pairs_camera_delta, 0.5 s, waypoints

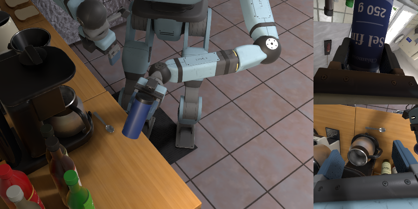R -166 -165 1049, -1 37 93, 79 57 -22, 94. L -50 14 1066, -34 68 -64, 91 40 -6, 55. Camera 1055, 0 -65 -76

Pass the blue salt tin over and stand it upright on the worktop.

R: position x=-11 y=-16 z=+8 rotation rx=+0.4 ry=+0.2 rz=+0.0 | L: position x=+28 y=+114 z=-3 rotation rx=+17.1 ry=+2.1 rz=-13.6 grip=-10
